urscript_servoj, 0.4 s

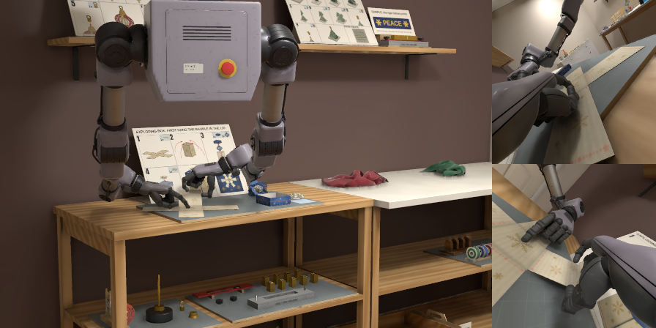R joints 31 4 40 -111 71 67, 582 -71 39, 22 37 -90, 9 91 40, 28, tips 16 17 108, 24 77 110, 5 43 75, -11 40 66, -27 38 59. L joints 29 0 34 -118 81 64, 491 25 -8, -4 -40 -92, 8 91 -40, 0, tips 33 -78 93, 26 -110 121, 5 -40 64, -11 -38 59, -27 -36 55. Torso joints 590. Base. Camera -1880 330 443, 97 -23 -12, -23 -97 0
servoj([0.5373, 0.0717, 0.6957, -1.9398, 1.2348, 1.1720]) # right
rq_move(179) # right
set_thumb([0.016, 0.017, 0.108]) # right
set_index([0.024, 0.077, 0.110]) # right
set_middle([0.005, 0.043, 0.075]) # right
set_ring([-0.011, 0.040, 0.066]) # right
set_little([-0.027, 0.038, 0.059]) # right
servoj([0.5066, 0.0062, 0.5930, -2.0656, 1.4216, 1.1180]) # left
rq_move(255) # left
set_thumb([0.033, -0.078, 0.093]) # left
set_index([0.026, -0.110, 0.121]) # left
set_middle([0.005, -0.040, 0.064]) # left
set_ring([-0.011, -0.038, 0.059]) # left
set_little([-0.027, -0.036, 0.055]) # left
set_torso([0.590])
set_base([0.000, 0.000, 0.0000])

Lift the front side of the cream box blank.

servoj([0.5915, 0.1030, 0.5829, -1.9165, 1.2850, 1.1902]) # right
rq_move(177) # right
set_thumb([0.016, 0.016, 0.109]) # right
set_index([0.024, 0.077, 0.109]) # right
servoj([0.4992, 0.0044, 0.5888, -2.0819, 1.4040, 1.1110]) # left
set_thumb([0.032, -0.074, 0.098]) # left
set_index([0.025, -0.099, 0.124]) # left
set_ring([-0.011, -0.038, 0.058]) # left
